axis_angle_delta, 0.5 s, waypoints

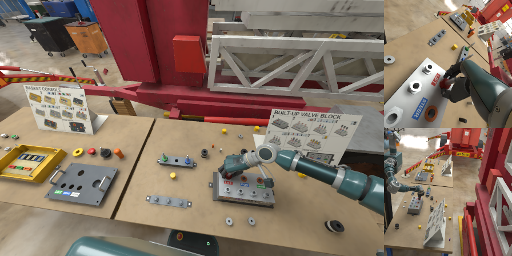R 390 -117 87, -1 0 -100, -12 99 0, 26, tips 14 26 124, 25 68 126, 6 66 125, -10 41 57, -22 41 52. Base. Camera 130 11 698, 64 13 -76, 19 -98 0

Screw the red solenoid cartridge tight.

position: -0.2 0.2 0.0; rotation: -0.01 0.00 1.00 61.0; gripper: 3.7; thumb: 0.0 -0.5 0.0; index: -0.1 0.5 -0.1; middle: 0.0 0.7 0.0; ring: 0.0 0.0 0.4; little: 0.1 -0.1 0.6
base: 0.0 0.0 0.0
